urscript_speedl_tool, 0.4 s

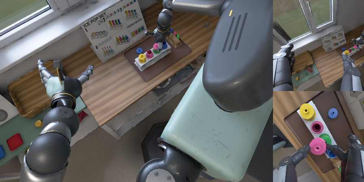R 77 963 699, -13 99 -1, -14 -1 99, 38, tips 0 -30 144, 23 83 143, 0 25 145, -23 85 142. L -255 495 280, -27 45 85, 95 28 15, 126, tips 0 76 145, 23 -74 147, 0 -74 147, -23 -74 147. Base. Camera 1902, -5 93 37, 100 6 0

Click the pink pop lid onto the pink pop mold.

speedl(in_tool([0.013, -0.079, 0.059, 0.04, -0.01, -0.20]), a=5) # right
rq_move(208) # right
set_thumb([0.000, 0.000, 0.000]) # right
set_index([0.000, -0.004, 0.002]) # right
set_middle([0.000, 0.000, 0.000]) # right
set_ring([0.000, -0.010, 0.005]) # right
speedl(in_tool([-0.001, -0.001, 0.000, 0.00, 0.00, 0.00]), a=5) # left
rq_move(0) # left
set_thumb([0.000, 0.000, 0.000]) # left
set_index([0.000, 0.000, 0.000]) # left
set_middle([0.000, 0.000, 0.000]) # left
set_ring([0.000, 0.000, 0.000]) # left
set_base([0.000, 0.000, 0.000])
